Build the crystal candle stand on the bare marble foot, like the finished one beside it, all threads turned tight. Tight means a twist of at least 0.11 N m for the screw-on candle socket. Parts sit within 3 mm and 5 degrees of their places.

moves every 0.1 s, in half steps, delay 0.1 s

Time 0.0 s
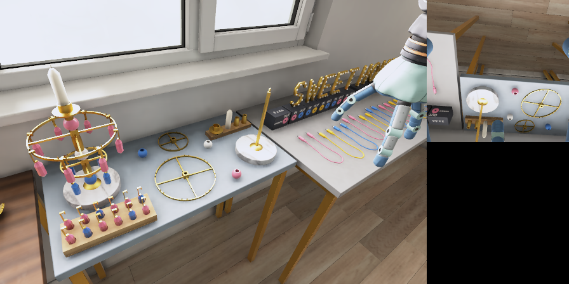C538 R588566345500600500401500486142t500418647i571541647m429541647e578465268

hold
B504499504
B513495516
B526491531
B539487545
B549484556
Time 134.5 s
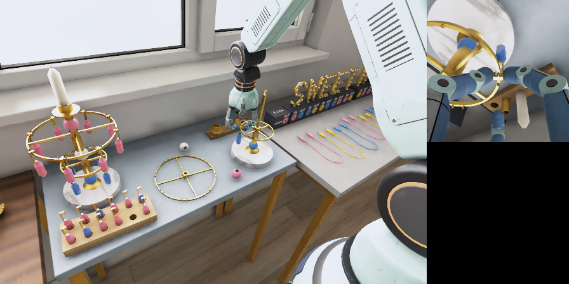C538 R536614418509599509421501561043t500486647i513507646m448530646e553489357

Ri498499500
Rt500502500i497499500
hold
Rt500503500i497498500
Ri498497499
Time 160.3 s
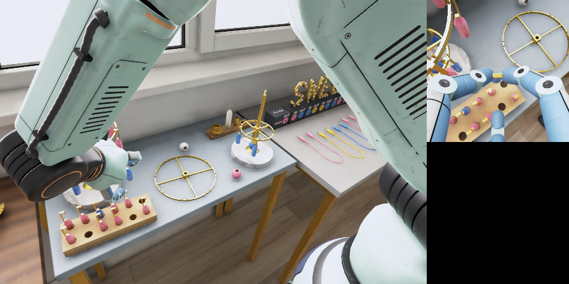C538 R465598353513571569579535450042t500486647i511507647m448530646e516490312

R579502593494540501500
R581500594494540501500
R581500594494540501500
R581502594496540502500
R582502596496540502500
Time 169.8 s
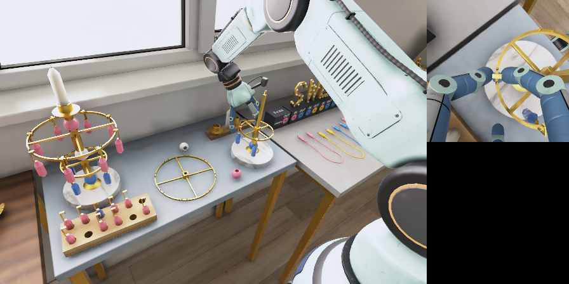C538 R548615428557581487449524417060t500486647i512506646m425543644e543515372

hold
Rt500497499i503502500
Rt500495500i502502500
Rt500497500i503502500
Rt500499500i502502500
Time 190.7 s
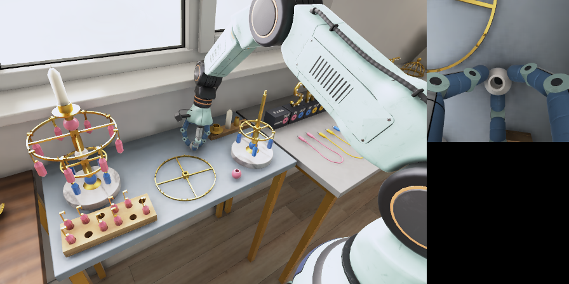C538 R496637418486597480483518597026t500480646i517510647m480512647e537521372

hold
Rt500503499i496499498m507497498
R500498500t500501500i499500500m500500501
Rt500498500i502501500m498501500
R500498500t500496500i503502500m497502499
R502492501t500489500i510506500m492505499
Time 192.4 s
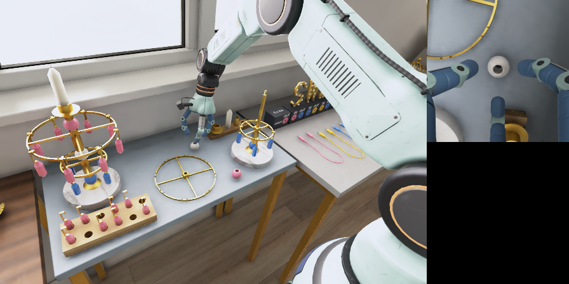C538 R498628420486597480483517597052t500466646i529517647m470517646e540516371

R498502499504482498500i503501500
R497502498508468496500
R496502495513456492500
R496502492517442492500
R497502491521432495500
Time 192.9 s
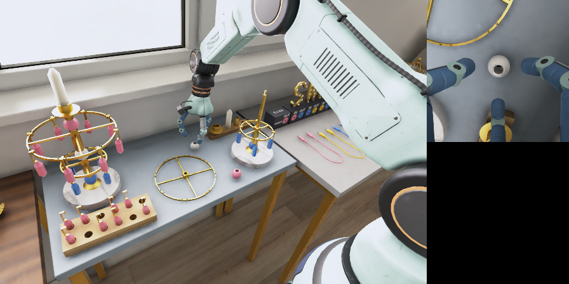C538 R497628419496599486452510587058t500463646i532518647m468519646e536515368

R497502493519436496500
R497502493518448498500
R499502494513464499500
R499498497507478500500
R500500500503490499500
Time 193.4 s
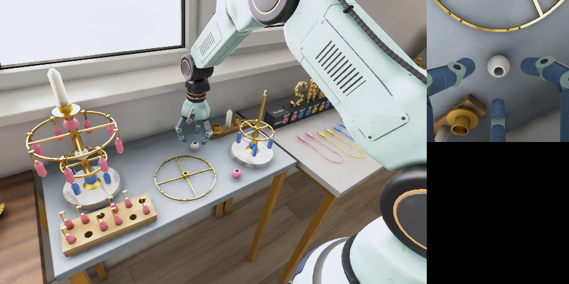C538 R497629418500600500420501559058t500463646i532518647m468519646e534510364

hold
hold
R500500500500500500500
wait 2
R500508500t500505500i495498500m504498500
R500520500
R502536501i495498500m504498500
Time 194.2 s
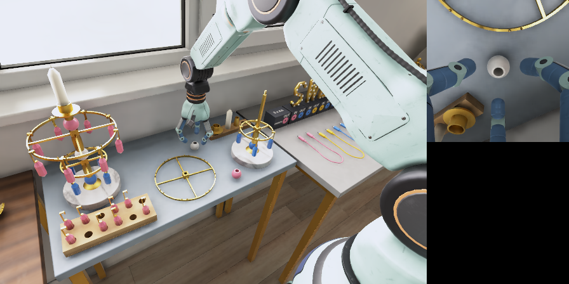C538 R497631418501600500419501558051t500467646i529517647m470517646e534511365

R501544503t500504500i496497500m504497500
R501538503t500504500i496497500
R500524500t500504500i496497500m504498500
R500512500t500504500i495497500m504498500
Rt500504500i495498500m504498500
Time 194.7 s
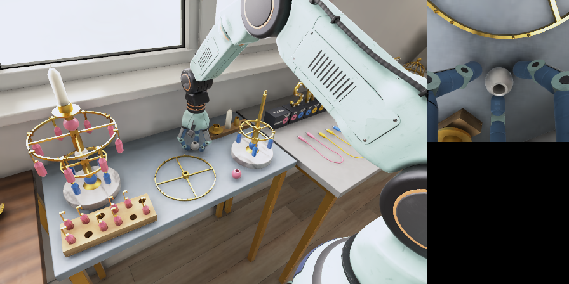C538 R497639418501600500419501558039t500473646i523513647m476514646e532517367

Rt500504500i495498500m504498500
Rt500504500i495497500m504498500
Rt500504500i496497500m504498500
Rt500504500i495497500m504498500
Rt500499500i499499499m500499500
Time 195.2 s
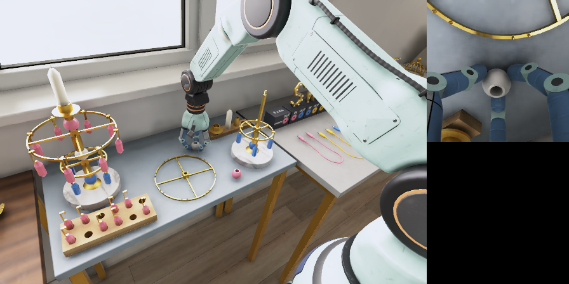C538 R497639418501600500419501558028t500478647i518510647m480512647e532517367

Rt500503499i495497497m504497498
R500498500t500506497i491495495m508495496
R500488500t500509496i489494495m511494495
R503474499500498500500
R513454499500494500500
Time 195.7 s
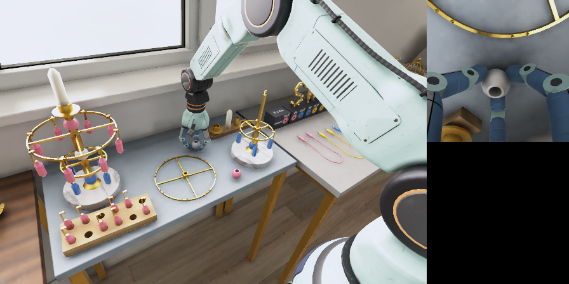C538 R497636418501600500418501558026t500479646i516510646m481511646e533515366

R526432498500486500500
R543414498497476501500
R557402495496468499500i491493495
R564398495497466498500
R566396497499464497500
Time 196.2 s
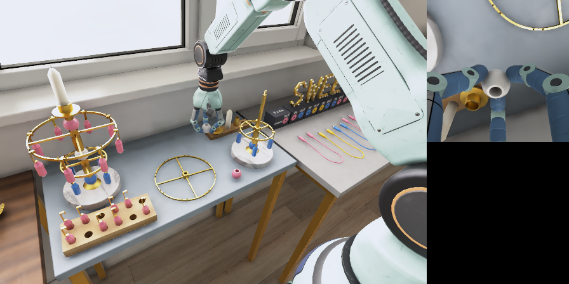C538 R509613417501600499407501537025t500479646i516509646m481511646e543497360

R566394497499464497500
R567396495499464497500
R567396495501464496500
R567398495503466495500
R572404494502460497500
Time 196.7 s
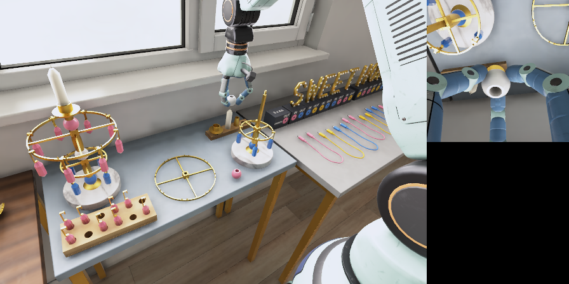C538 R527585416503600501400502505025t500478646i516509646m481511646e556480346

R579412494501454498500
R579436491500454500500
R572460491497456501500
R552480495497466501500
R531490497497478501500
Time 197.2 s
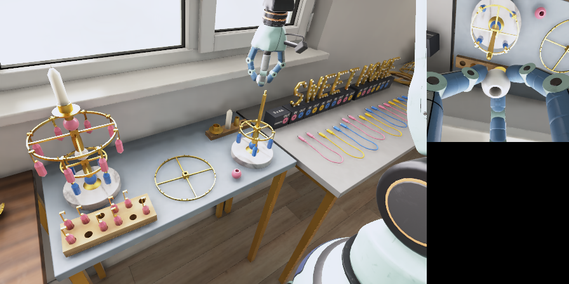C538 R546569414501600502406501466025t500478646i516509646m481511646e566472337

R516496499498490499500
R506500499498496499500
hold
R500500500
hold
hold
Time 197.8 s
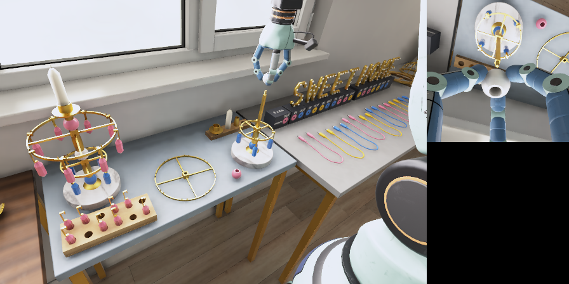C538 R548569414501600501408501461025t500478646i516509646m481511646e567471336

R500510500t500506498i493495497m507495497
R501520498t500505498i494496497m506495497
R501532498i495497498m505496498
R501536498503500499500t500504498i496497498m504497498
R500536500t500504499
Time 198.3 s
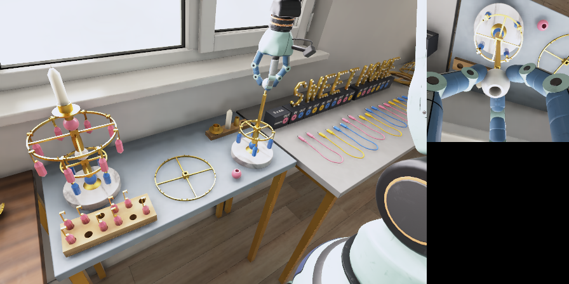C538 R549575414501600501408501461026t500478646i517509646m481511646e566472338

R499534497i497497499m503497499
R500536500499500502500
R500538500497500505500t500504499i497498499m503498499
R503538499494500515500
R506536502489500526500
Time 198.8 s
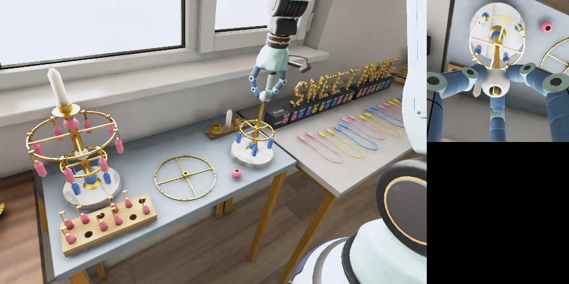C538 R548585413496600499408496461027t500478647i517509647m480511646e566475343

R508534503486500534500
R508536503485500536500
R506536502485500536500i498496499
R506538502485500536500
R506540502485500536500t500502499
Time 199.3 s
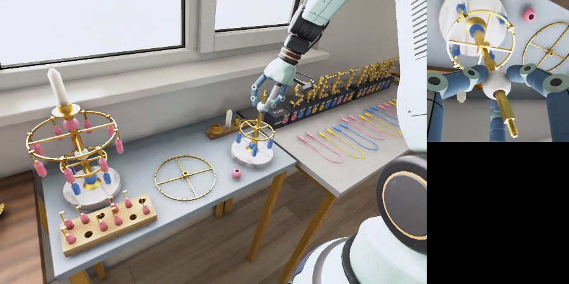C538 R549595414465592486415462464027t500479646i517510647m480512647e572483355

R506542502486500534500i497497498
R504546501490500522500
R503550499
R501540498m505497498
R501526498t500501500i497498499
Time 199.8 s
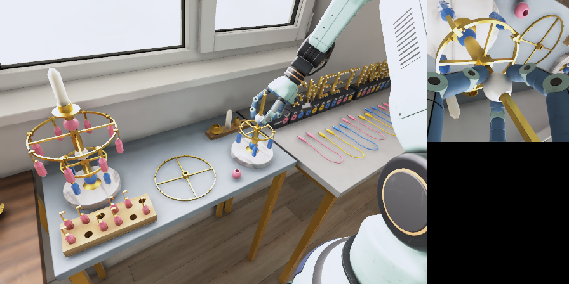C538 R549607414450584479422446468026t500480646i517509646m479512647e576492366

R503512499
Ri497499499m505498498
hold
hold
Ri498499499m503499499
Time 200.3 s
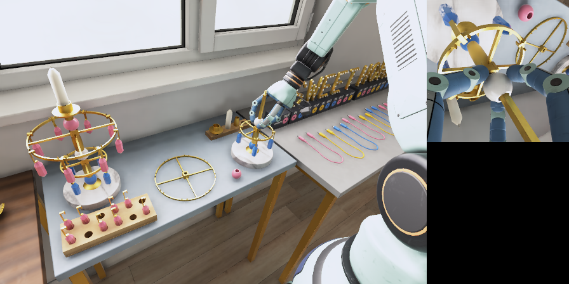C538 R549608414450584479422446467027t500480646i517510647m479512647e576493367

R502496501t500499500i500499500m500499500
R508488503t500498500i502501500m498501500
R514480507t500495500i504502500m497502500
R526466518502498497500t500491500i510506499m493504499
R537462535502496489500
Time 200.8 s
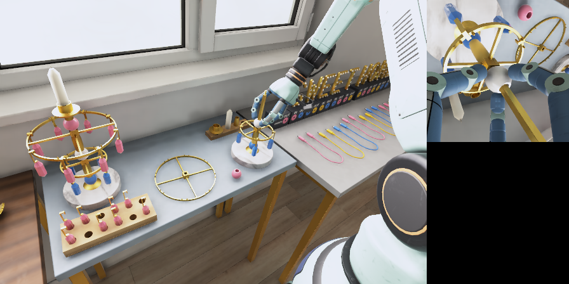C538 R552603416451585480422447467036t500475646i521512647m476514647e577492365

R537486567507498473500i506504500m497502500
R525520595512504457500t500498500i502501500
R486540602516526455500
R447546595518546459500t500499501m501499500
R424552582515534467500
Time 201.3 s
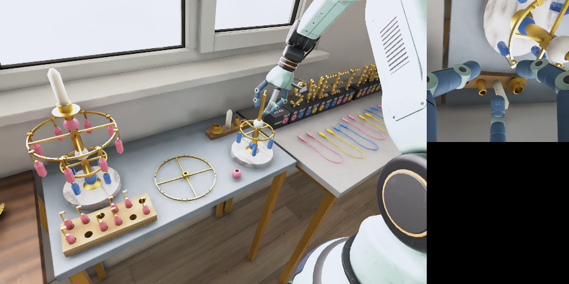C538 R554608439480598494405479478046t500470646i527515646m472516647e570499371

R420560571512512472500
R429560561509494477500
R441552547507484483500
R460538530504484491500
R474522516502490494500
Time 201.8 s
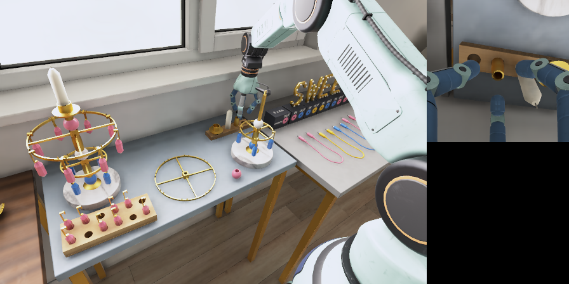C538 R537622454499600500404499473046t500469647i527515646m473515647e557518379

R487510508
R495504504501498498500
hold
hold
R500510500t500506500i496498500m505498500
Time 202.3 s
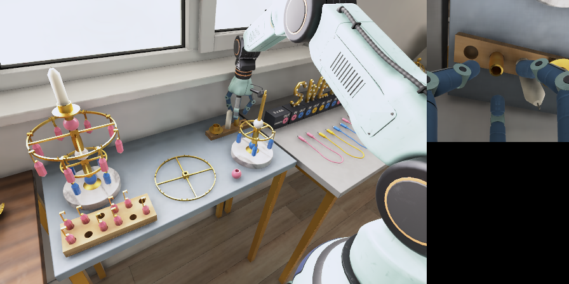C538 R536623455501600500404501471046t500469647i527515646m473515647e555521380

R502522501
R501538503t500506500i496498500m505497500
R502548504t500506500i496498500m505497500
R502544501t500506500i496498500m505497500
R502528501t500506500i496498500m505497500
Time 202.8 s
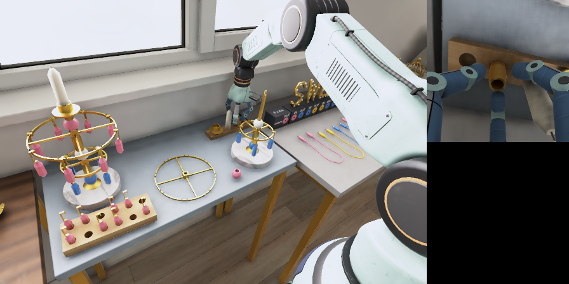C538 R536633455501600500404501472030t500479647i521512646m480512647e555527382

R500514500t500506500i496498500m505497500
Rt500506500i496498500m505497500
Rt500506500i496498501m505497500
Rt500501499i496498500m505497499
Ri496497500m503498500
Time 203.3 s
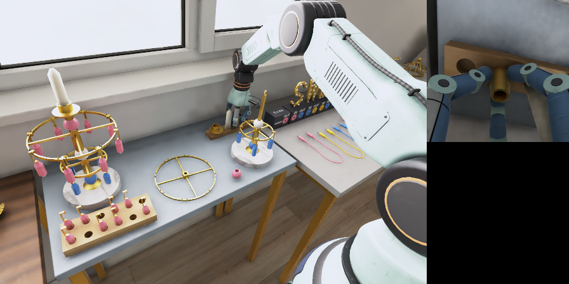C538 R537634455500600500404501472018t500485648i517510647m486508647e555528382

R500500500t500505498i497498498m504498498
Rt500509497i493496496m507496496
Rt500512495i489494494m511494493
R500498500m511493493
R500490500i489493494
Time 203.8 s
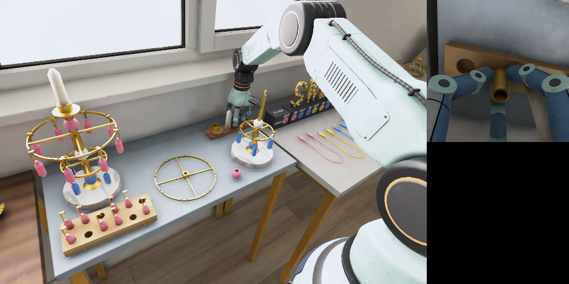C538 R537634455500600500404501472015t500486647i516509647m487508646e555528382

R501476498t500510496
R504456491500502500500m510493495
R508440481498506499500
R514420466497508498500
R520408453497510498500
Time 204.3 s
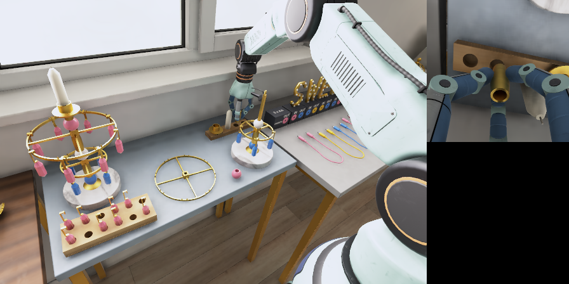C538 R538621451501600500403501475015t500486647i516509646m487508646e556516378

R521400444497510498500
R520398443497510501500
R517398444499508502500m510492494
R514398444499506502500
R512398443499504502500
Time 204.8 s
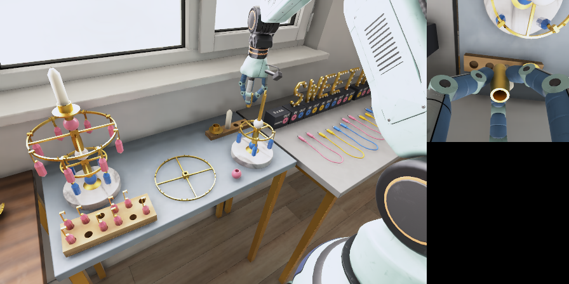C538 R544594436501600499401500483015t500486647i516509646m487508646e561491362

R512398443501504503500
R514398444502504501500
R513402446500506500500
R511424445498510499500
R509450448498512499500
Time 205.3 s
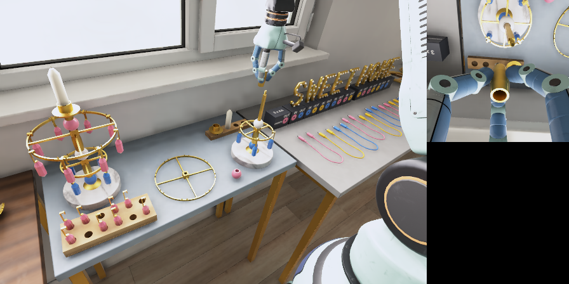C538 R547569421500600501401500489015t500486647i516509646m487508646e566474342

R506474460499510497500
R504492473499508497500
R502500487
R501500496
hold
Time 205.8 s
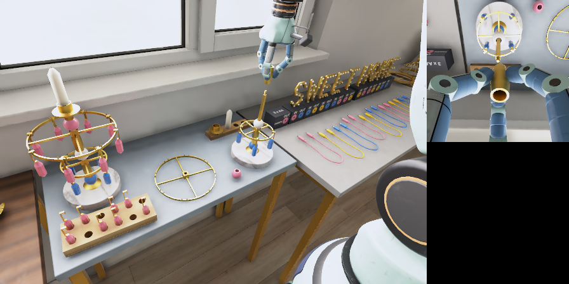C538 R548565414501600501400501495015t500486647i516509646m487508646e567471335

hold
R503508499t500509496i490494495m508492495
R503520499t500508497i491495496m507492496
R503530499i492495496m506493496
R503536499t500507496
R502536501t500507496i493495496m506495496
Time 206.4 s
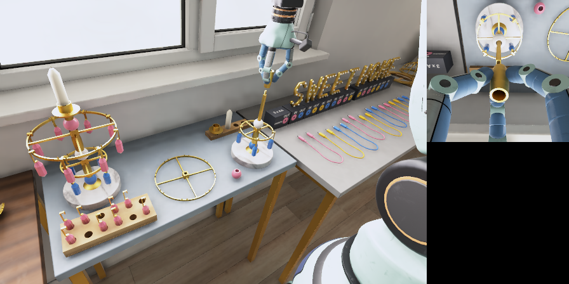C538 R549570414501600501400501494016t500486648i515510646m486507647e566472337

R500534500i494496497
R500538500t500507497m506495497
R500548500
R501560498
R499566497i495495497
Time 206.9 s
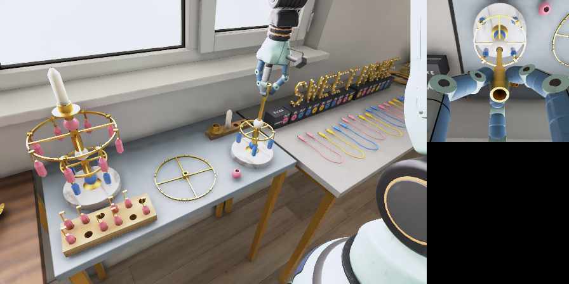C538 R549582414501600501400501495016t500486647i515510646m486507647e565475342

R499566497
R501558498
R501542498
R499526497
R499512497i496494498m508496497
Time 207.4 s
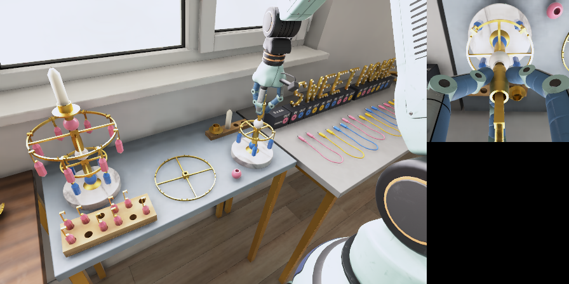C538 R549596414501600501400501495016t500486647i515510646m485507647e563479349

hold
hold
hold
Rt500504498i497498499m507497497
R501496498t500501499i499500499m502499499
R501488498t500499500i501501500m499501500
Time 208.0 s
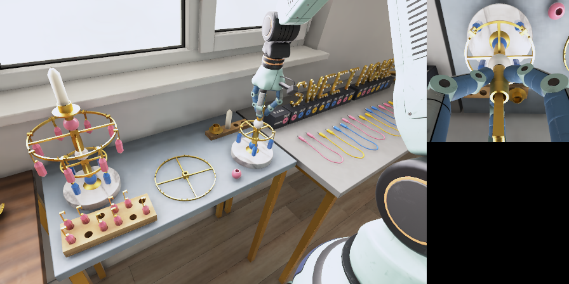C538 R549597414501600501400501495016t500486647i515508646m485507647e563479349

R500476500t500497500i503502500m497502500
R500452500t500495500i505503500m496502500
R500428500t500483500i513508501m488507499
R500412500t500486500i509506500m490507499
R495410494498504499500m493505499
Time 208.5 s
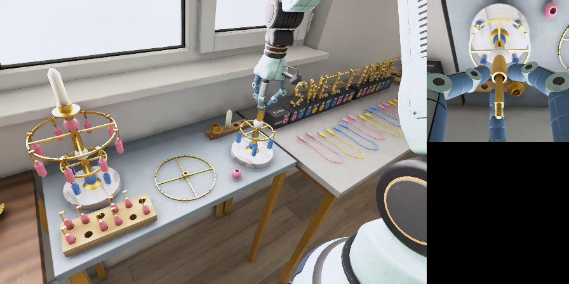C538 R549585414501600501400501495036t500475647i523513647m477512647e565474342

R471436468497522501500i502502500m498502500
R445472443496540502500
R430520442497534501500
R424560455500520500500
R422584468
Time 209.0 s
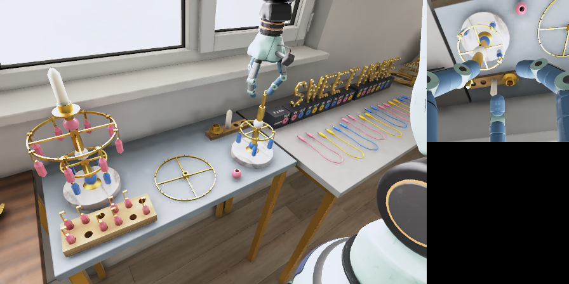C538 R537578403501600499401501517046t500469647i527515647m473515647e562471335

R423590471
R422590468500502500500
R422588466500506500500
R421584463501508503500
R421582460501508503500
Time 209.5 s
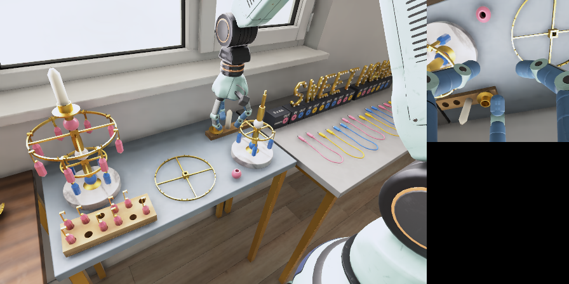C538 R516602394502600499403502522046t500469647i527515647m473515647e548480343

R421580460501510503500
R424578462501510503500
R435568467502508501500
R448556474502506501500
R465538481501504503500
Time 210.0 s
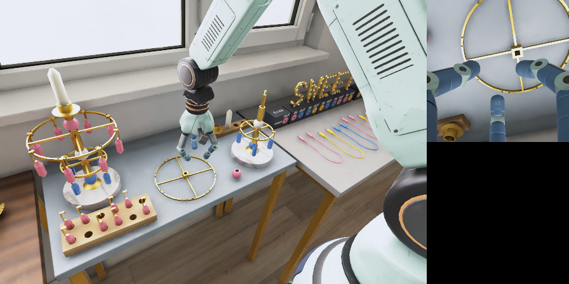C538 R496622384502600500405501530046t500469647i527515647m473515647e533492347

R479522488501504503500
R489510495
hold
R500500500
hold
hold
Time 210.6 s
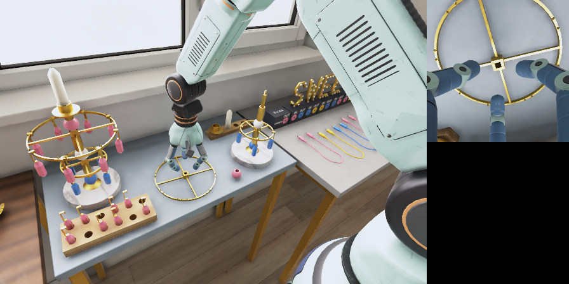C538 R492626382500600500405500532046t500469647i527515647m473515647e531494347

R499510502t500506500i496498500m505497500
R501524503
R502542504t500506500i496497500m505497500
R502554504t500506500i496497500m505497500
R502546504t500506500i496497500m505497500
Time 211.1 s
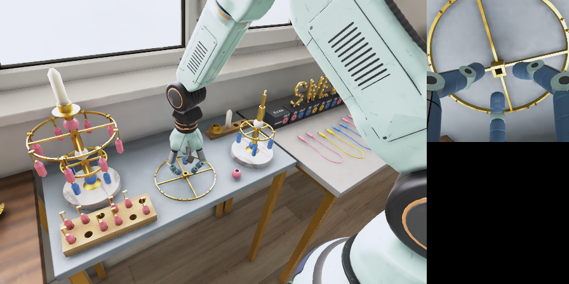C538 R492635383500600500405500532034t500476647i522513647m478512647e528500351

R502532501500502500500t500506500i496498500m505497500
R500516500t500506500i496498500m506497500
Rt500506500i496498500m506497500
Rt500506500i496498500m506497500
Rt500500499i496498500m501499499
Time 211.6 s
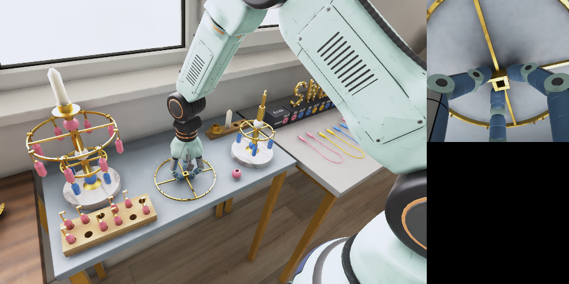C538 R493639383500600500406500533019t500484648i517510647m485509648e526503352

Rt500503498i498499499m504497498
Rt500506497i494497497m508495496
Rt500510496i491495495m512493494
Rt500508497i492496496m510494495
R500498500
R500488500
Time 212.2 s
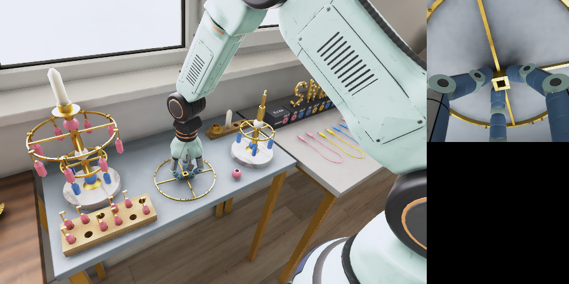C538 R492639383500600500406500533018t500485647i516510647m486509647e526503352

R502476501i492495496
R507456505
R513436509
R525416517498498499500t500508497i491494496m511493495
R533404525t500509496i490494495m512493494
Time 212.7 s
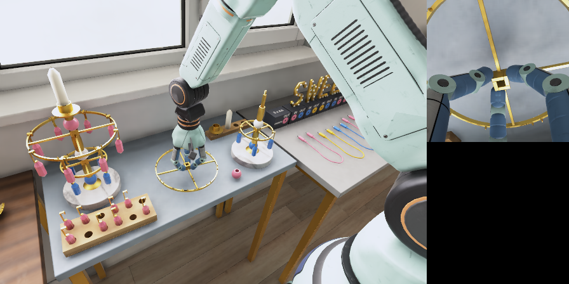C538 R495625385500600500405500533018t500485647i516509647m486509647e533494348

R537398531t500510495i489493494m513492493
R540394530499498497500
R540394530
R539394532t500509496
R540396530498500499500
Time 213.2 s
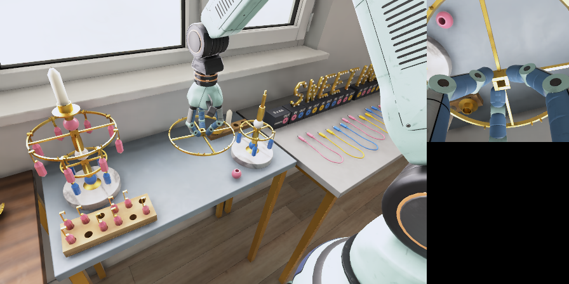C538 R506596393501600500405501532017t500486647i516510646m486508647e547480341

R542398531497498498500
R551404535501498496500
R563414539506500492500
R579436540509500487500
R593458545510498485500
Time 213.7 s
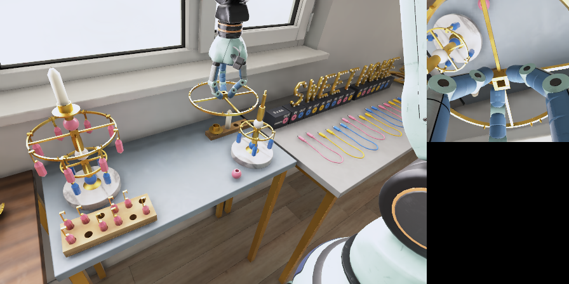C538 R522572403506600502405505531017t500486647i516509646m486508647e558472334

R599476544507492493500
R604486540502486501500
R594494533495484507500
R574498527493484510500
R548502518494488508500
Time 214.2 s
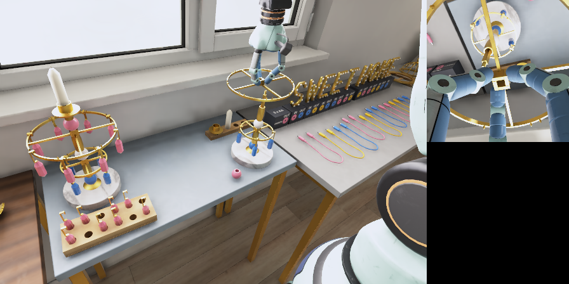C538 R547569413503600503402503520017t500486647i516510646m486508647e566471335

R528502509497492505500
R514500505i489492494m513494494
R506500502
R502500501498500499500
hold
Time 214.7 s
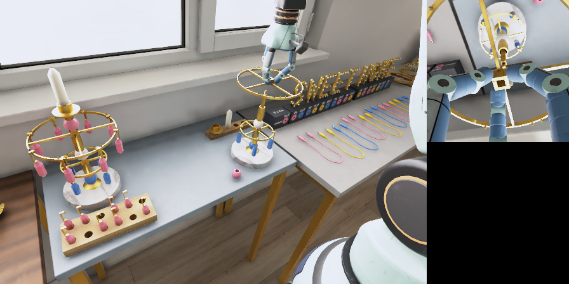C538 R551569414501600501401501516017t500485647i517509646m486508647e567471337

hold
R496508499500498500500t500509496i490493494m511494494
R494518498500496500500t500508497i491493495m510495495
R493528500500494500500t500507497i492494495m509495495
R494532501i492494496m508496496
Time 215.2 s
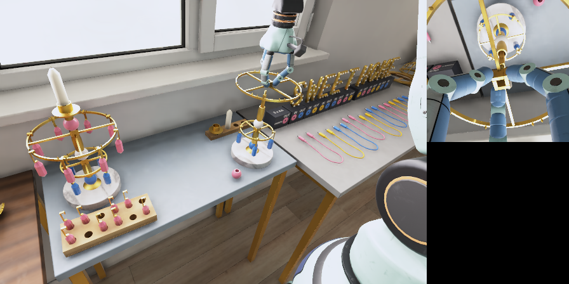C538 R550573414501600500401501513017t500485647i517509646m487508647e566472338

R497528501500498500500t500507497i492495496
R500524500m507496496
R500522500t500506497
R500522500i493495496
R500532500i493495497
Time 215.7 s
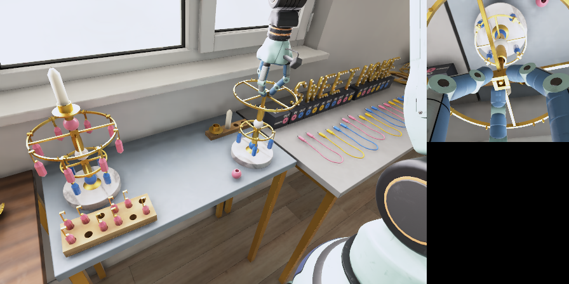C538 R549580414501600500401501512018t500485647i517509646m486509647e565474341

R498542499m507496497
R498540499
R500530500
R501516498500496500500
R500504500500492500500
